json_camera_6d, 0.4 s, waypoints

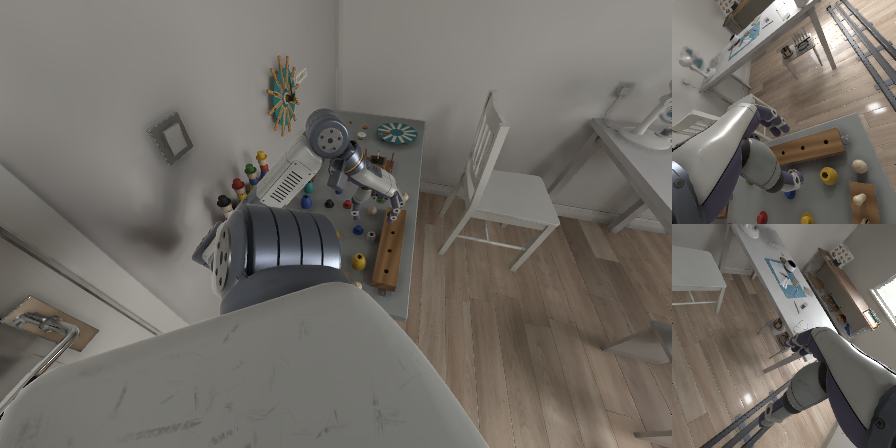R 517 -1 261, 0 67 75, 94 -25 22, 96, tips 15 -12 123, 21 106 124, 4 106 125, -13 107 122, -28 104 102. L 88 -20 583, 0 67 75, -100 0 0, 62, tips 15 -8 124, 24 -83 125, 6 -86 125, -10 -40 66, -21 -39 59. Base. Head 71 48. Camera 1435, 0 -67 -75
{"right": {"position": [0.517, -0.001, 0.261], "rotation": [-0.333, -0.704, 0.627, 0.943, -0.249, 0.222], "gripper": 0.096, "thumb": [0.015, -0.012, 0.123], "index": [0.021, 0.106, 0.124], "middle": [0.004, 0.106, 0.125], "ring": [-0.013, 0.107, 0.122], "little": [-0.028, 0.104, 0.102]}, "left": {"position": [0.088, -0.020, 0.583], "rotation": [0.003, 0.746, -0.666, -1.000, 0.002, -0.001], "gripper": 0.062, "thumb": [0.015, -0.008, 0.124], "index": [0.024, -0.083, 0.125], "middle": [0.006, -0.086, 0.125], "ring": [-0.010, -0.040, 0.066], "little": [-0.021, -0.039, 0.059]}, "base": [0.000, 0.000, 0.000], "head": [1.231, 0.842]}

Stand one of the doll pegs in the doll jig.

{"right": {"position": [0.517, -0.001, 0.261], "rotation": [-0.334, -0.704, 0.627, 0.943, -0.249, 0.222], "gripper": 0.096, "thumb": [0.015, -0.012, 0.123], "index": [0.021, 0.106, 0.124], "middle": [0.004, 0.106, 0.125], "ring": [-0.013, 0.107, 0.122], "little": [-0.028, 0.104, 0.102]}, "left": {"position": [0.057, 0.008, 0.596], "rotation": [0.038, 0.745, -0.666, -0.999, 0.029, -0.025], "gripper": 0.031, "thumb": [0.015, -0.025, 0.124], "index": [0.024, -0.071, 0.125], "middle": [0.006, -0.071, 0.125], "ring": [-0.010, -0.040, 0.066], "little": [-0.021, -0.039, 0.059]}, "base": [0.000, 0.000, 0.000], "head": [1.231, 0.842]}
